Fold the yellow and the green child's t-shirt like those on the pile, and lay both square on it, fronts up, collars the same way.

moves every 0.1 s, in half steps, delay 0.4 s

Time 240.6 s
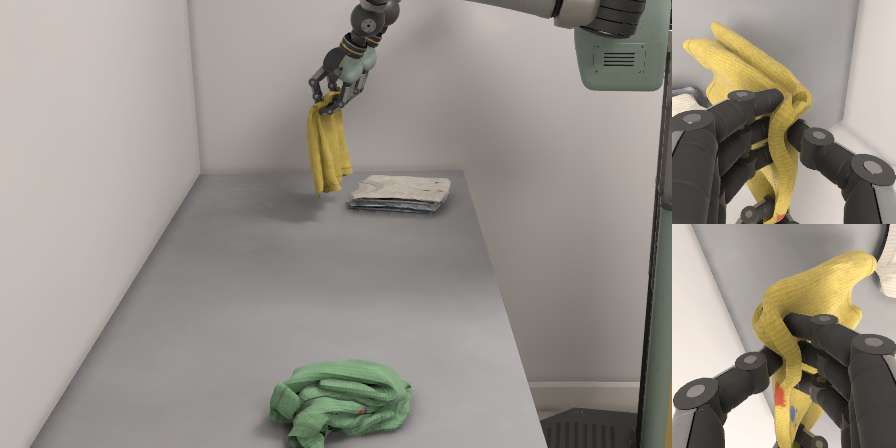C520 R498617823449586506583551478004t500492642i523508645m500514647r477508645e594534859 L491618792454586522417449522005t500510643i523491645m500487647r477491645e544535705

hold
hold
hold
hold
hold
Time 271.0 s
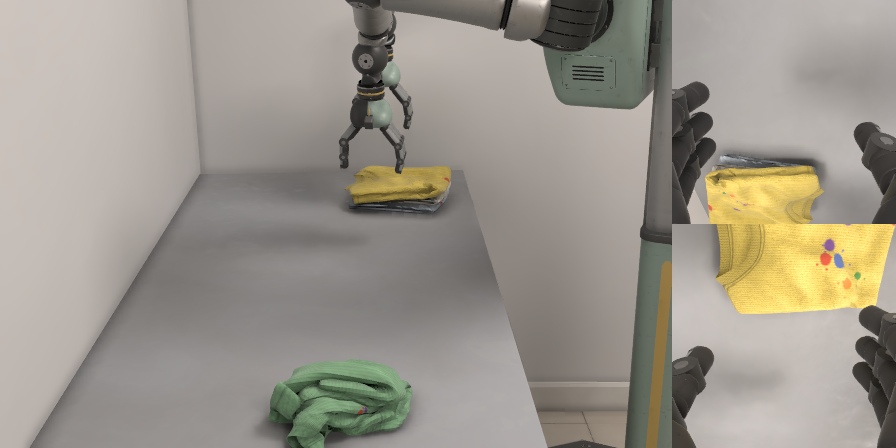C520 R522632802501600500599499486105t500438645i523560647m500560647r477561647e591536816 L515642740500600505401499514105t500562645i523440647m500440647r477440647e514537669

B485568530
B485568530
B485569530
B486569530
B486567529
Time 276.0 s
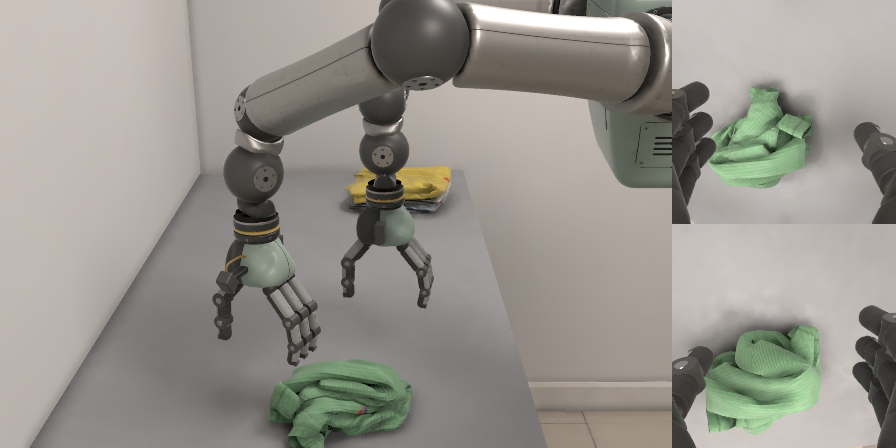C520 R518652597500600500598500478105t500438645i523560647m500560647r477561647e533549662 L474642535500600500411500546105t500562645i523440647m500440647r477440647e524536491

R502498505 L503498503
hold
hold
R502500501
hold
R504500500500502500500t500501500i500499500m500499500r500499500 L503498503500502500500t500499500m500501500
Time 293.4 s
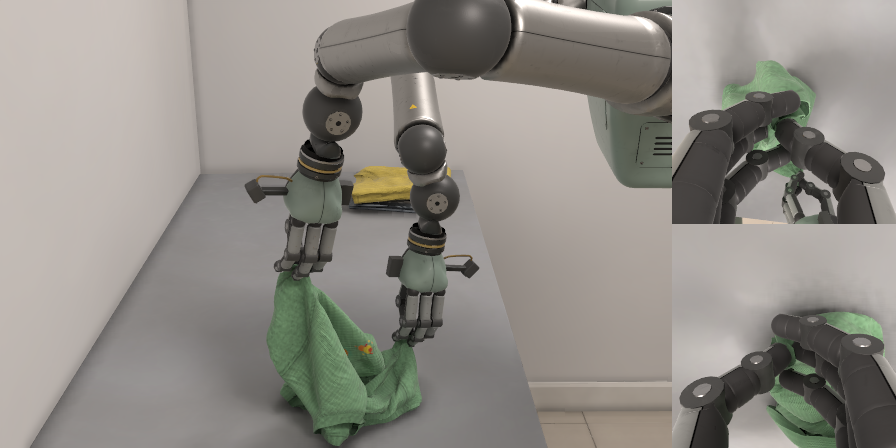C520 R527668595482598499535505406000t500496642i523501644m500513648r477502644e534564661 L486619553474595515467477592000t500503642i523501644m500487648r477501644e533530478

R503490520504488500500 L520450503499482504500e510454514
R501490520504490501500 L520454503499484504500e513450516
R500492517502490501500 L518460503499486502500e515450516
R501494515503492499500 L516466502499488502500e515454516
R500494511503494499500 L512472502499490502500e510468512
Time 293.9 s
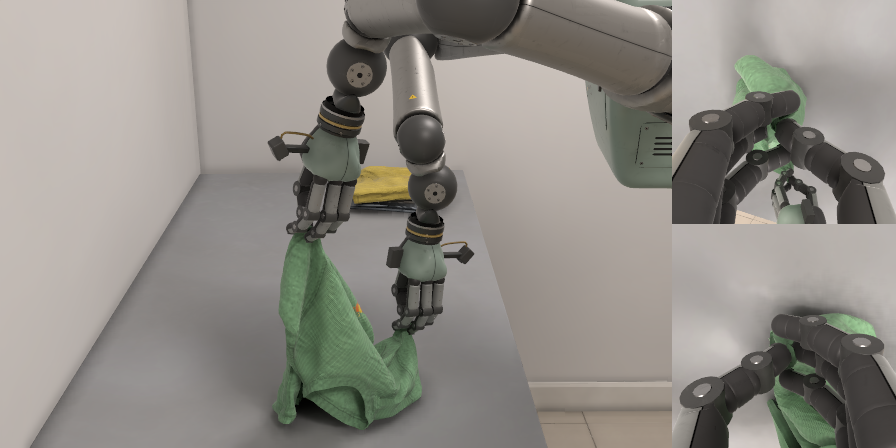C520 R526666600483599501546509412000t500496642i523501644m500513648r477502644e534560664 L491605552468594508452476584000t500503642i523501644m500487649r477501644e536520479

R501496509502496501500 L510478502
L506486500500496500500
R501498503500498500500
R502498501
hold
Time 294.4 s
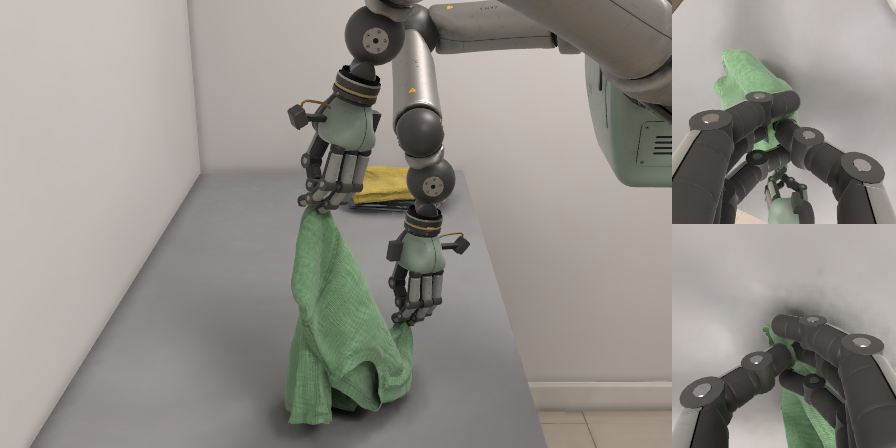C520 R526664604483598502552511415000t500496642i523501644m500513648r477502644e535559667 L494597553466594505444476579000t500502642i523501644m500487649r477501644e540510482

hold
hold
hold
hold
hold
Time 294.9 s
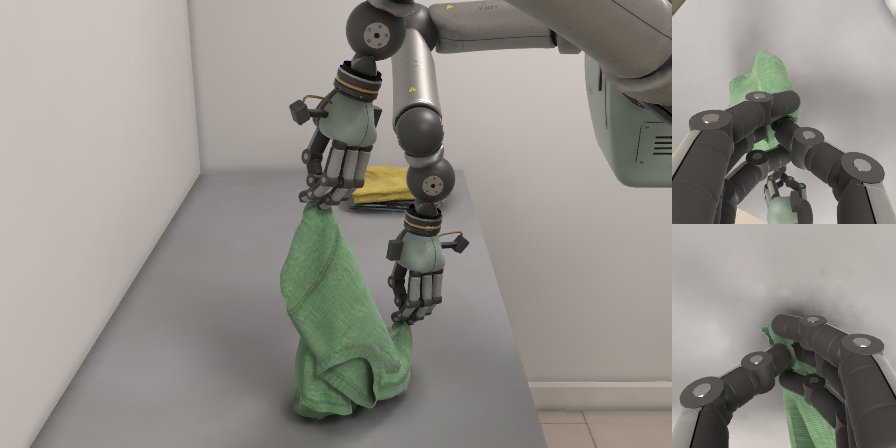C520 R526664604483599502553511416000t500496642i523501644m500513648r477502644e535558667 L494597553466594504443476579000t500502642i523501644m500487649r477501644e540509482

hold
hold
L504498501
hold
hold
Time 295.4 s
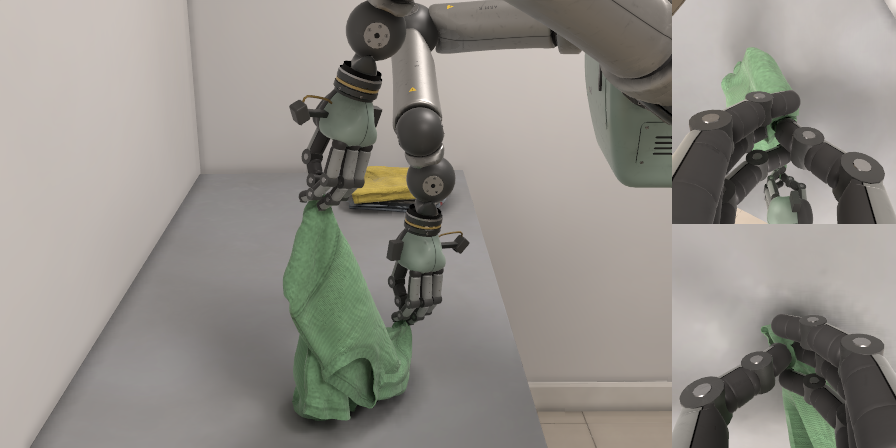C520 R526664604483599502553511416000t500496642i523501644m500513648r477502644e535558667 L494597553466594504443476579000t500502642i523501644m500487649r477501644e540510482

hold
hold
hold
hold
hold
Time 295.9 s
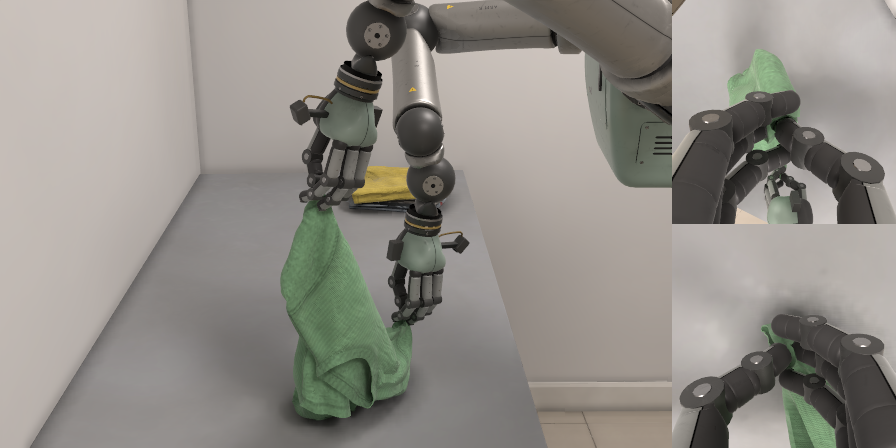C520 R526664604483599502553511416000t500496642i523501644m500513648r477502644e535558667 L494597553466594504443476579000t500502642i523501644m500487649r477501644e540510482

hold
hold
hold
hold
hold
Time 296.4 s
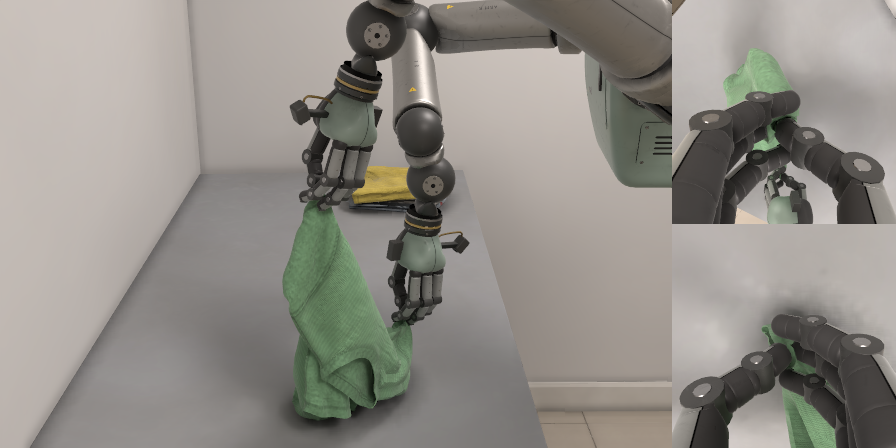C520 R526664604483599502553511416000t500496642i523501644m500513648r477502644e535558667 L494597553466594504443476579000t500502642i523501644m500487649r477501644e540510482

hold
hold
hold
hold
hold
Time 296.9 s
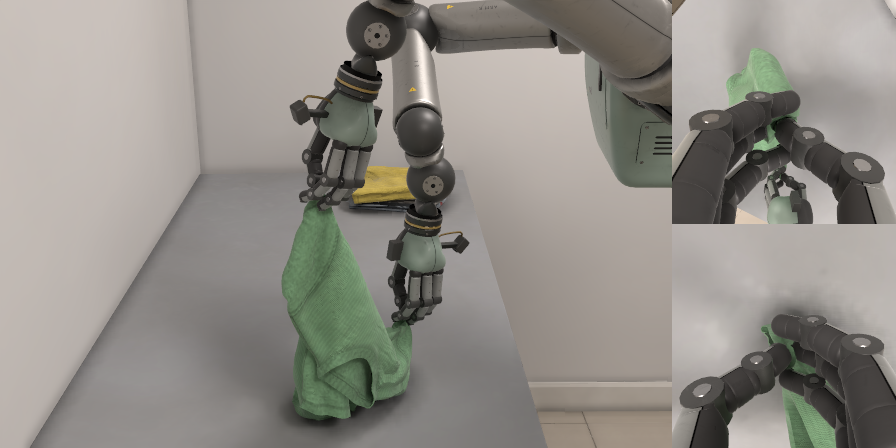C520 R526664604483599502553511416000t500496642i523501644m500513648r477502644e535558667 L494597553466594504443476579000t500502642i523501644m500487649r477501644e540510482

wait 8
R502490507499498502500 L504496501
R501482513501496503500 L506496502502498501500
R501474520501494503500 L508494501504496500500
R502468524500492504500 L510494502506494500500
R502462529500490506500 L510494502506492500500
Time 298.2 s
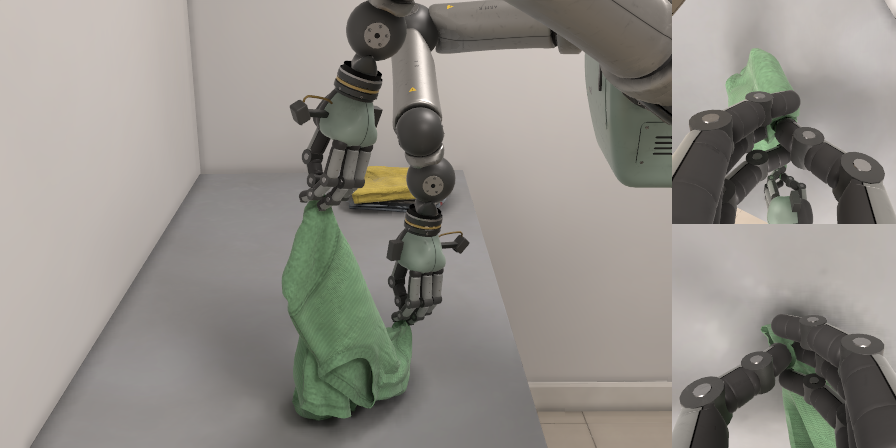C520 R526664604483598502553511416000t500496642i523501644m500513648r477502644e535558668 L494597553466594504443476579000t500502642i523501644m500487649r477501644e540509482

R501458532500488506500 L513492500507492498500
R499454536500486506500 L513492500507492498500
R501452537500486504500e524460545 L513492500509492499500
R501448537500486506500 L512490502509492499500
R500448534500486506500 L513490500509492499500
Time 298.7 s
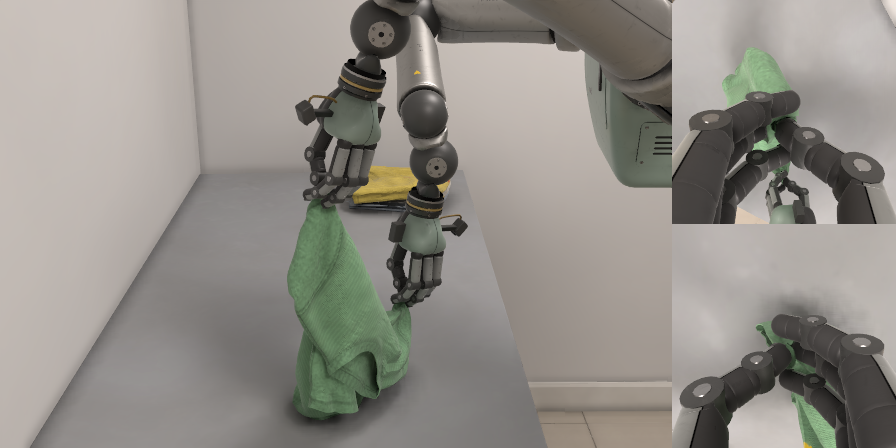C520 R526656610478598501559514420000t500496642i523501644m500513648r477502644e538551676 L496596553466594507439472574000t500502642i523501644m500487649r477501644e541510479

R499450536500486506500 L513492500509492499500
R501450537500486506500 L513492500509492499500
R501448537500486506500 L513492500509490499500
R499448536502486507500 L513492500509490499500
R499448536502486507500 L513492500509492499500
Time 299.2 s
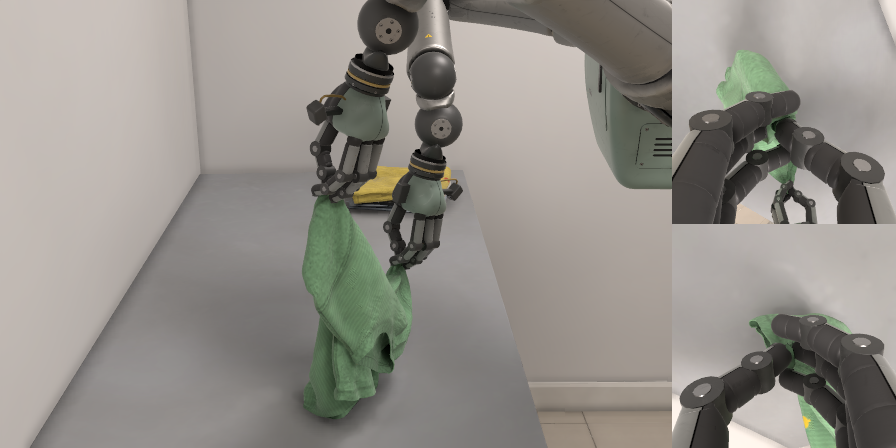C520 R525643620473596498568517429000t500496642i523501644m500513648r477502644e546541690 L499594553466593512433467567000t500502642i523501644m500487649r477501644e544512475

R500448534500486506500e553474547 L513492499509492499500
R502448535500486506500 L513492499509492499500
R502450535500486506500 L513492500509492499500
R500450534500486506500 L513492500509490499500
R498448533502486507500 L513492500509490499500
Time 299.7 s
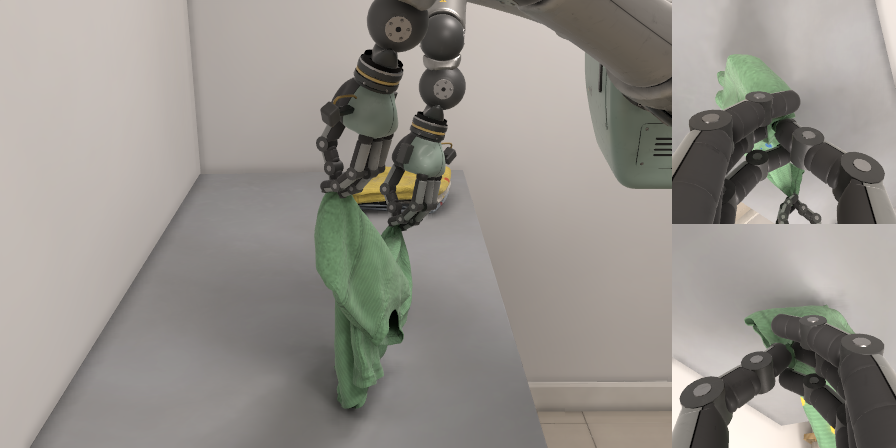C520 R525628630467594494576522439000t500496642i523501644m500513648r477502644e560534704 L501592553466592517427463558000t500502642i523501644m500487649r477501644e546513471

R498448533502486507500t500508497 L511492500509492499500
R500446534500486506500 L511492498509492499500
R501446532500486506500 L513492499509492499500
R501448532500486506500t500508496i500499500m500486495 L513492499509492499500
R500448534500488506500r500499500 L513492500509492499500
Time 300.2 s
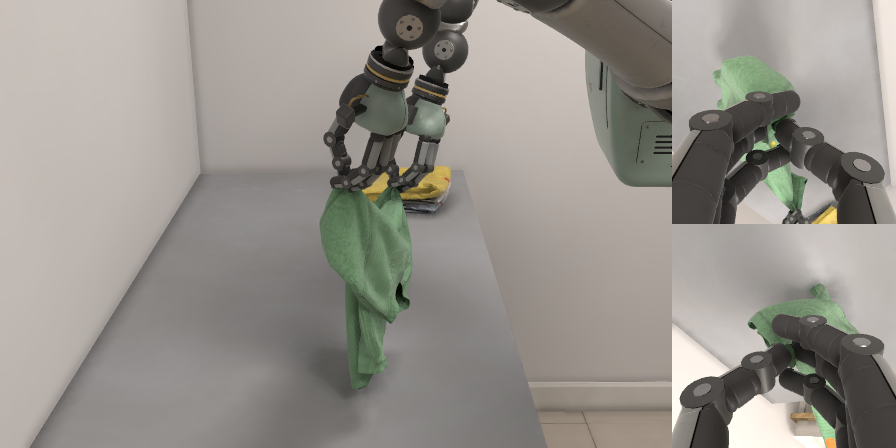C520 R524614640463592490582527449000t500496642i523501644m500513648r477502644e577531715 L504590553465591522423459548000t500502642i523501644m500487649r477501644e549515467

R498446533502488507500t500508496 L513492500509490499500
R500450530502486507500 L511492498507492498500
R500454528500488504500 L511492498507492498500
R499458525500490504500 L511494500506494500500
R499462521500490504500t500508496i500499500 L509494499506494500500
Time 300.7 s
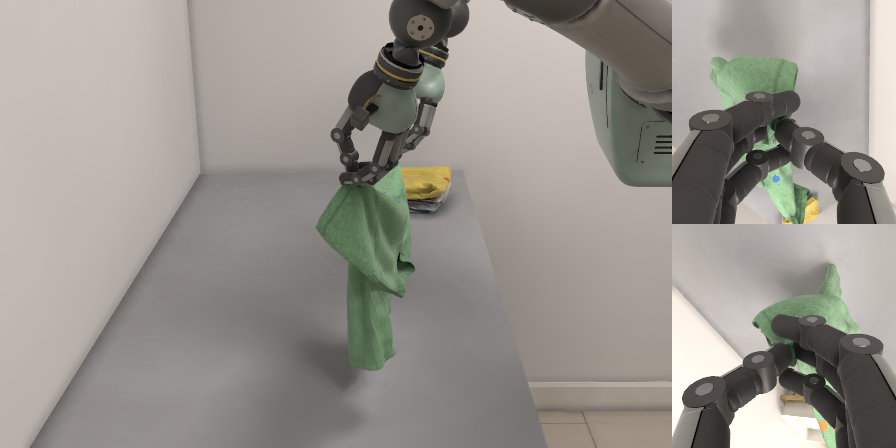C520 R524600649459590484586532460000t500497642i523500644m500514649r477501644e594533722 L507588553464589527419456538000t500502642i523501644m500487649r477501644e552517463

R503472516500492504500 L507494498504494500500
R501478513 L505496498504496500500
R502488507499498502500m500485494 L504498500
R500496500500498500500
hold
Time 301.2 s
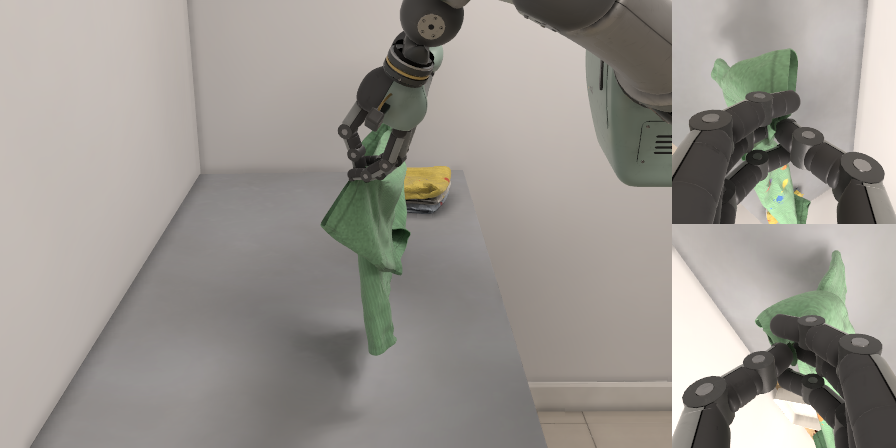C520 R523589656457588480588537470000t500497642i523500644m500514649r477501644e603536725 L509587553463588530416455530000t500502642i523501644m500487649r477501644e554518461

hold
hold
R504498500
R505498498 L503498497
L504498495
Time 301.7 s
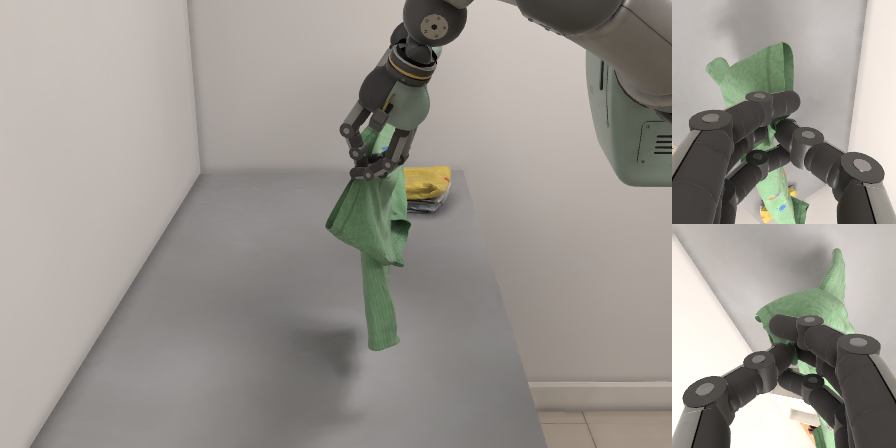C520 R523587658456588479588537472000t500497642i523499644m500514649r477501644e604536725 L510587553463588531416454528000t500502642i523501644m500487649r477501644e554518460

hold
hold
hold
hold
hold
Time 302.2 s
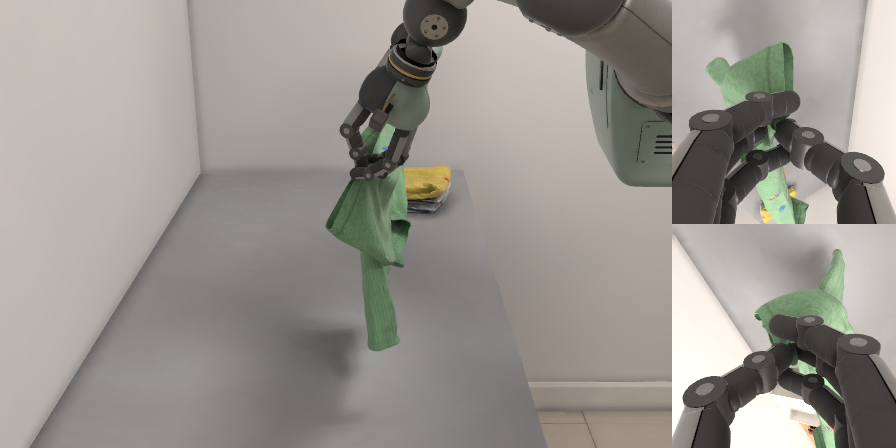C520 R523587658456588479588537472000t500497642i523499644m500514649r477501644e604536725 L510587553463588531416454528000t500502642i523501644m500487649r477501644e554519460

hold
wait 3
B497496500
B490487500
B481474500
B474465500
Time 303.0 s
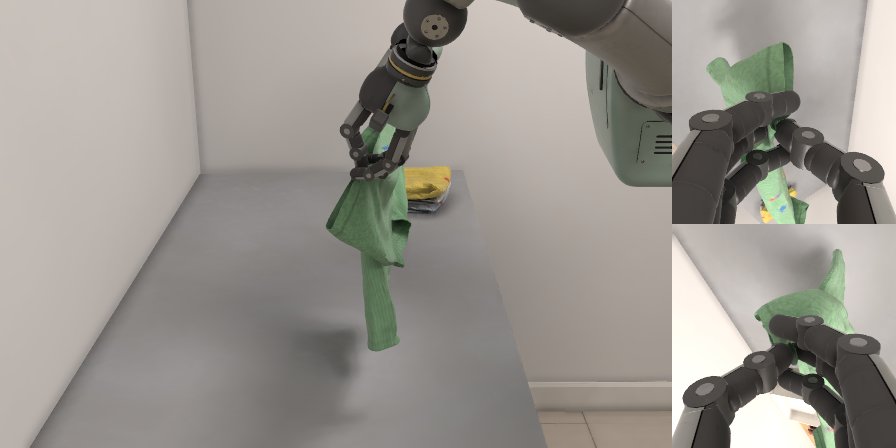C520 R523587658456588479588537472000t500497642i523499644m500514649r477501644e604536725 L510587553463588531416454528000t500502642i523501644m500487649r477501644e554519460

B471462500
B475467500
B483477500
hold
hold
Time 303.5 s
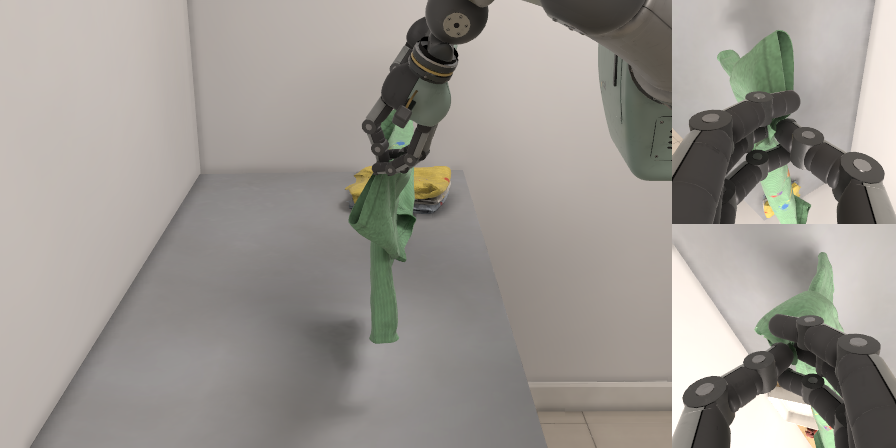C520 R536587670456587479588538472000t500497642i523499644m500514649r477501644e617537738 L522586566463588531416454528000t500502642i523501644m500487649r477501644e567518472

hold
hold
hold
hold
hold
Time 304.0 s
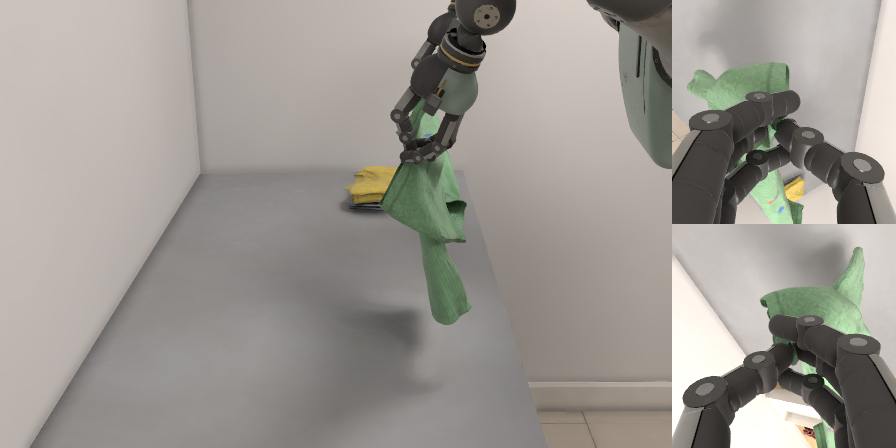C520 R539587674457588480588537472000t500497642i523499644m500514649r477501644e619535743 L525587569463588531415455528000t500502642i523501644m500487649r477501644e572519477

hold
hold
hold
hold
hold
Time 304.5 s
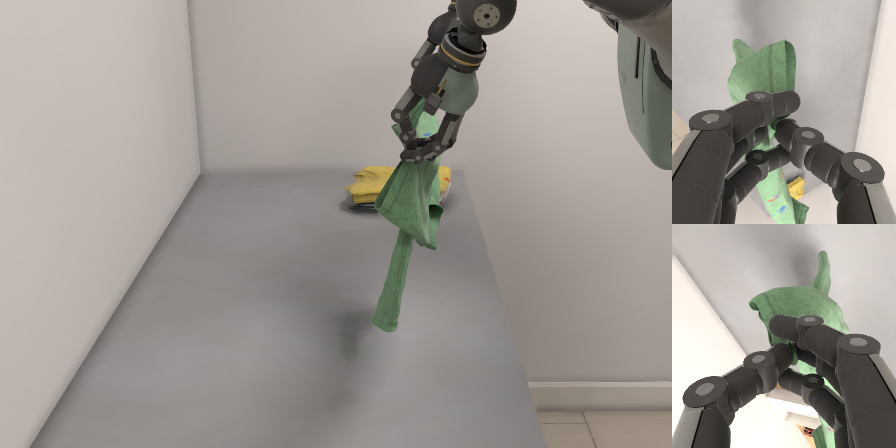C520 R541587676456587479588538471000t500497642i523499644m500514649r477501644e621536743 L527586571463588531416454528000t500502642i523501644m500487649r477501644e571519478

hold
hold
hold
hold
hold
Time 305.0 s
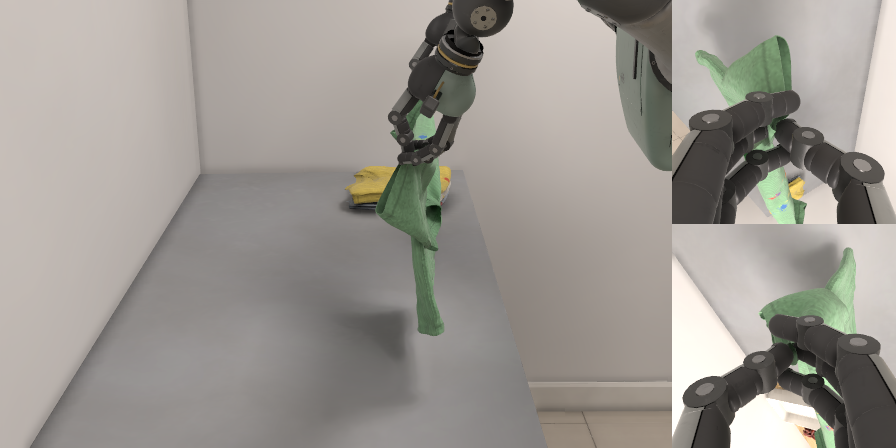C520 R540587675456588479588537472000t500497642i523499644m500514649r477501644e621536743 L527587571463588531416454528000t500502642i523501644m500487649r477501644e571519477

hold
hold
hold
hold
hold
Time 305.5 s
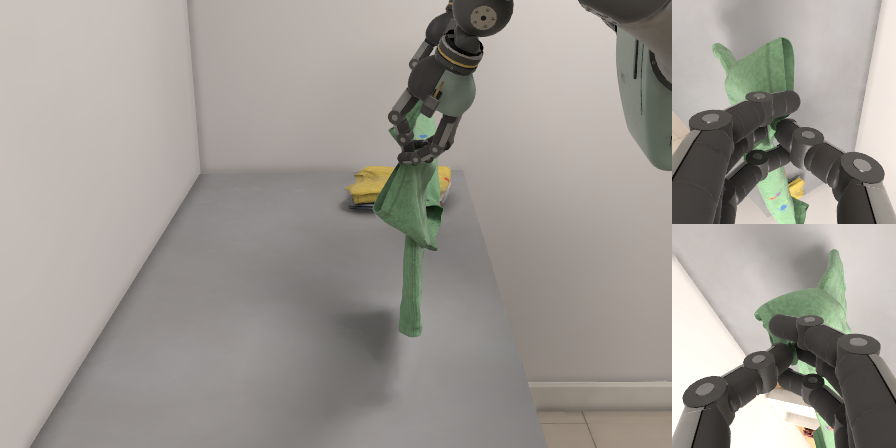C520 R540587675456588479588537472000t500497642i523499644m500514649r477501644e621536743 L527587571463588531416454528000t500502642i523501644m500487649r477501644e571519477

hold
hold
hold
hold
hold
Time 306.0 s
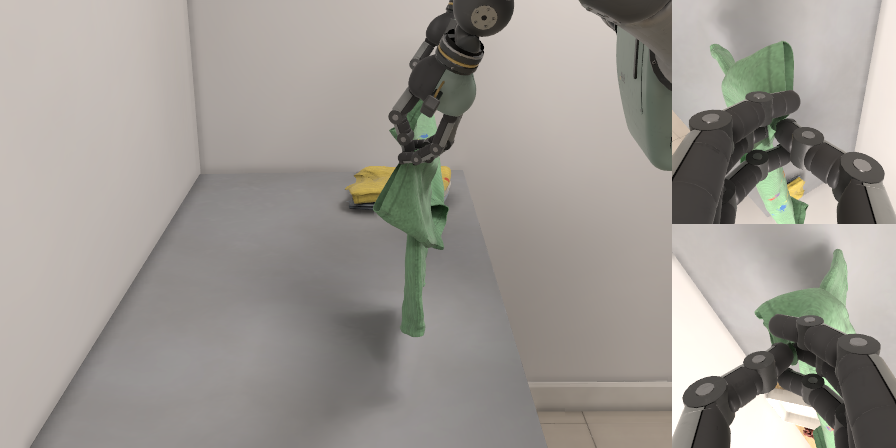C520 R540587675456588479588537472000t500497642i523499644m500514649r477501644e621536743 L527587571463588531416454528000t500502642i523501644m500487649r477501644e571519477

hold
hold
hold
hold
hold
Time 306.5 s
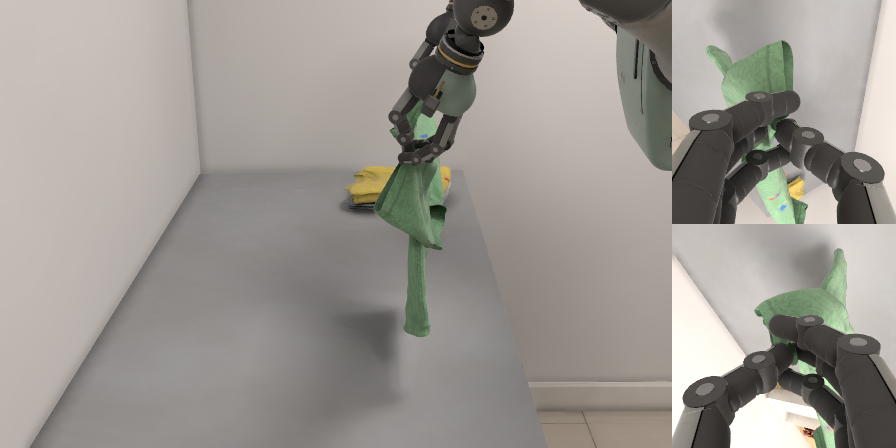C520 R540587675456588479588537472000t500497642i523499644m500514649r477501644e621536743 L527587571463588531416454528000t500502642i523501644m500487649r477501644e571519477

hold
hold
hold
hold
hold
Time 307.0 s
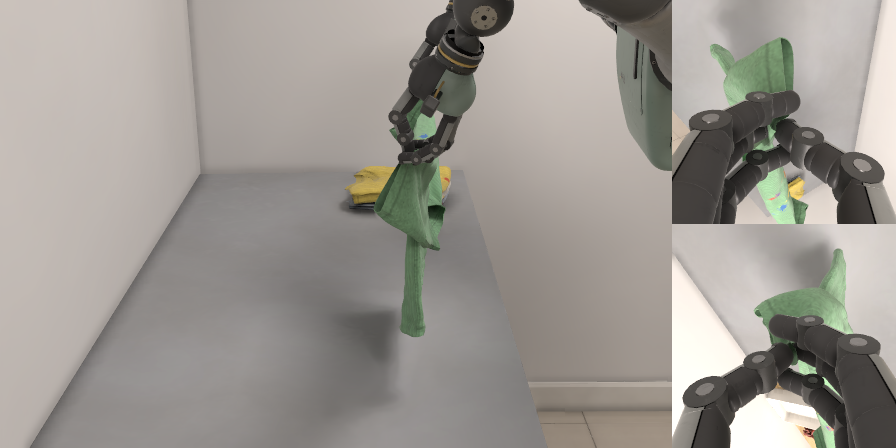C520 R540587675456588479588537472000t500497642i523499644m500514649r477501644e621536743 L527587571463588531416454528000t500502642i523501644m500487649r477501644e571519477

hold
hold
hold
hold
hold
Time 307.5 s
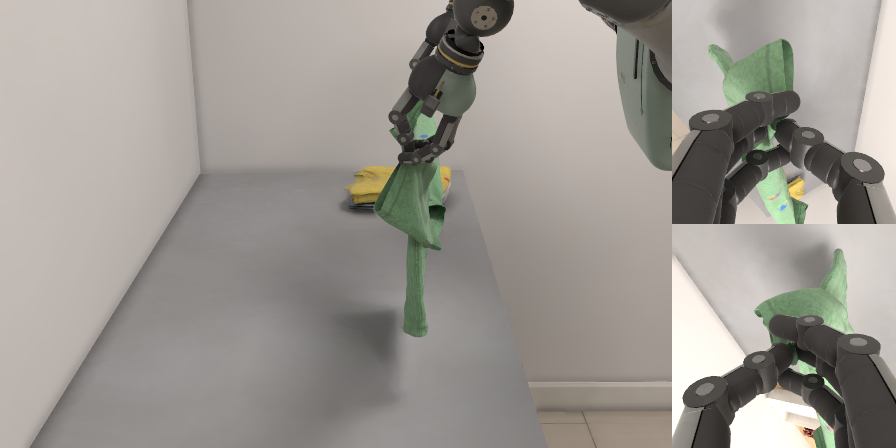C520 R540587675456588479588537472000t500497642i523499644m500514649r477501644e621536743 L527587571463588531416454528000t500502642i523501644m500487649r477501644e571519477

R509506499499500497500 L510506497500500496500
R518514498500498494500 L517514496499498491500
R524522498500496489500 L523522496500496487500
R527528497499496485500 L527530495499496485500
R526532499500498483500 L526534495498498482500
R526532499499496485500 L524534494498498482500
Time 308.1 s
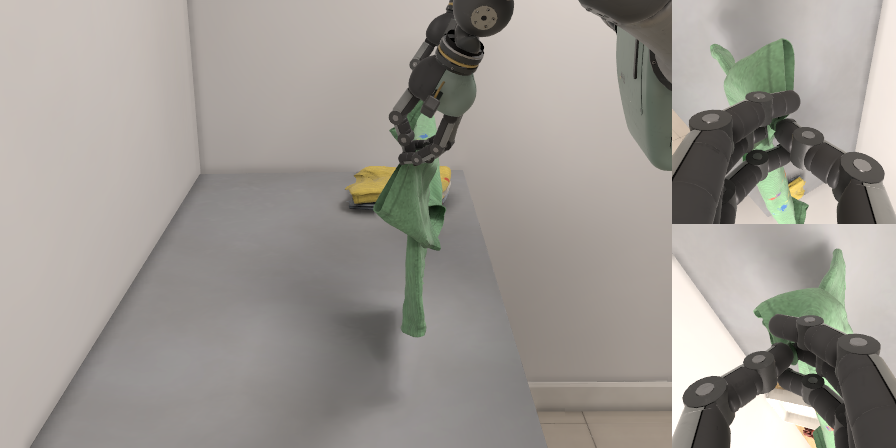C520 R541588675458588479589536472000t500497642i523499644m500514649r477501644e621537743 L528588570465588530415456528000t500502642i523501644m500487649r477501644e571519477

R524534498499496485500 L524536494500496483500
R524534498499496485500 L525536496500496483500
R523536496499496485500 L523536496498496482500
R520536497499496485500 L518536496498496482500
R518536498499496485500t500508496 L518538496500496483500e489508507
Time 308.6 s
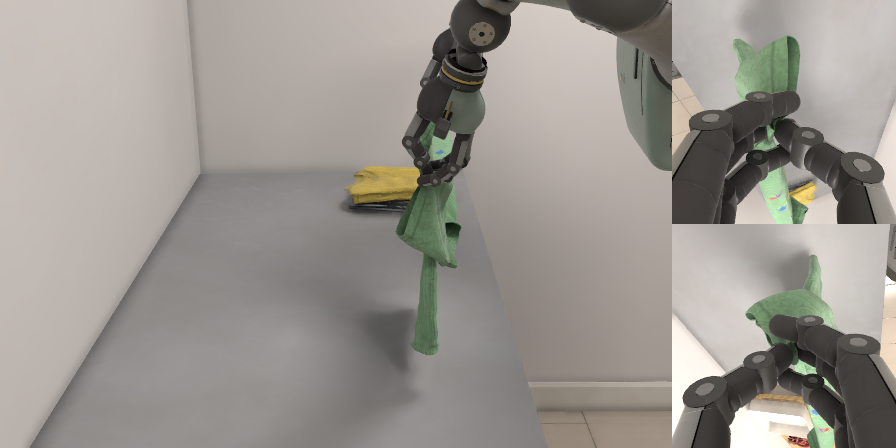C520 R548597675471593477594523475000t500497642i523499644m500514649r477501644e620538743 L534597569478593528408470526000t500502642i523501644m500487649r477501644e569522478

R518536498499498485500 L516538497500498483500e487512506
R516530497500498487500 L514530497499498485500e487512506
R509524499501498492500 L510524497500498489500
R503518499500498496500 L503520499
R498518499 L496520499
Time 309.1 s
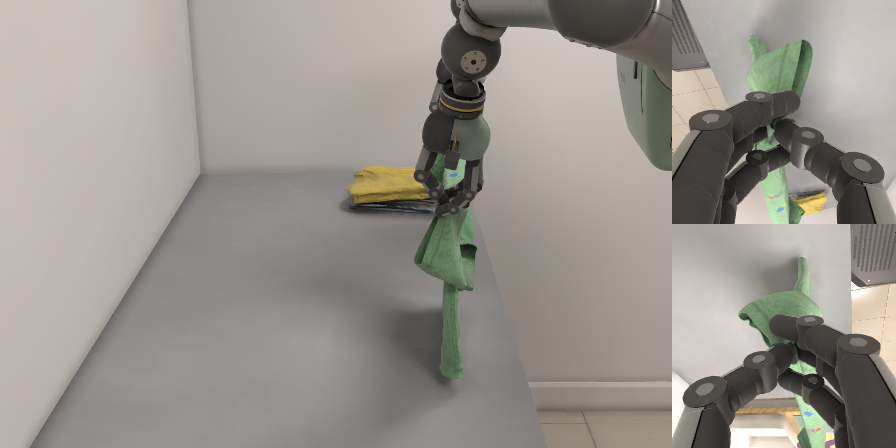C520 R553607674486596475597509478000t500498642i523499644m500514649r477501644e616540743 L540607568492596527403486522000t500502642i523501644m500487649r477501644e565526479

R491522501 L491520501
R484526503 L487526501
R480532503e482498496 L478532502502500501500
R474536501499500502500 L473536503
R470538501497500501500 L470540501502500501500
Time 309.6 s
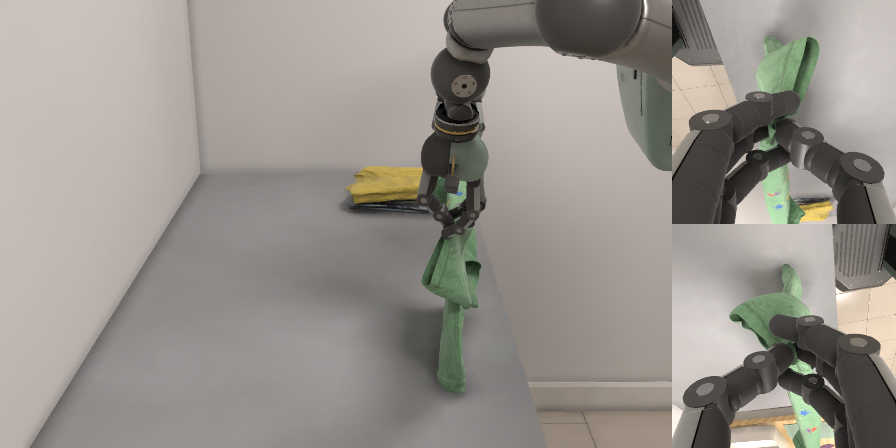C520 R554614674492596475598503479000t500498642i523499644m500514649r477501644e613541742 L540614568498596526403493521000t500502642i523501644m500487649r477501644e563528480

R467540503 L467542503
R464542504499500502500 L464542504502500501500
R464542504499500504500 L464542504
R464542504 L463542503503500503500e481516516
R464540506 L463540503
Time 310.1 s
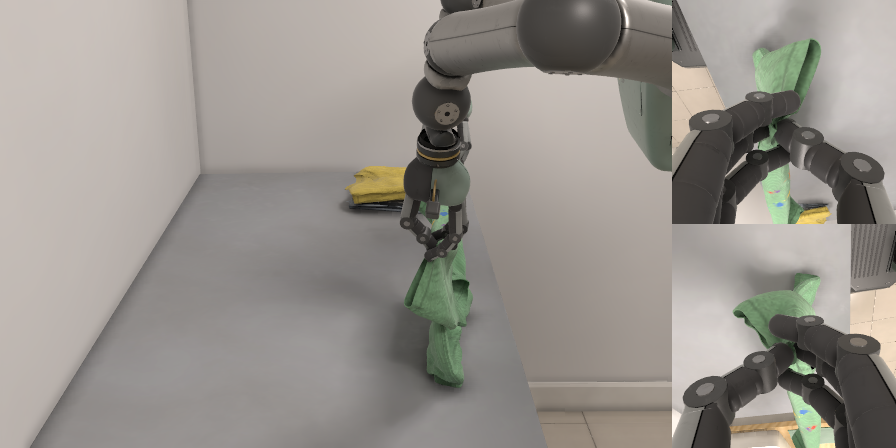C520 R546624675492596474598503479000t500498642i523499644m500514649r477501644e607542741 L533624569499596528403493521000t500502642i523501644m500487649r477501644e558534483

R463540503499500502500 L463540503
R463540503497500501500 L463540503502500501500
R462540505 L460540504
R462538505499502502500 L463538503502498501500
R460538504 L462540505
